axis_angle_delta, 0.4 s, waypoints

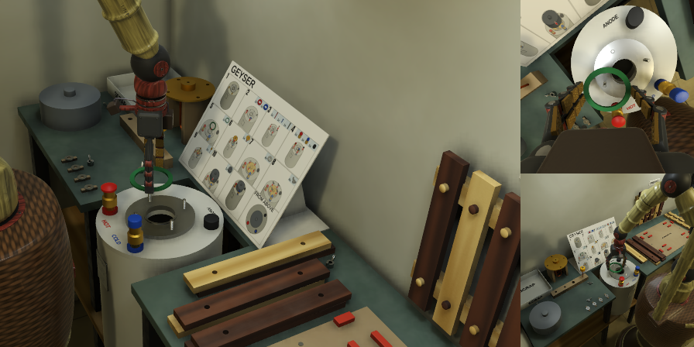R 416 115 110, 0 1 -100, -40 -91 -1, 95. Base. Camera 5 -1181 986, 40 75 -54, 90 -43 7

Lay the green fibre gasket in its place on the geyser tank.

position: 0.3 -5.1 -3.9; rotation: -0.63 0.00 -0.77 1.2; gripper: 9.2
base: 0.0 0.0 0.0
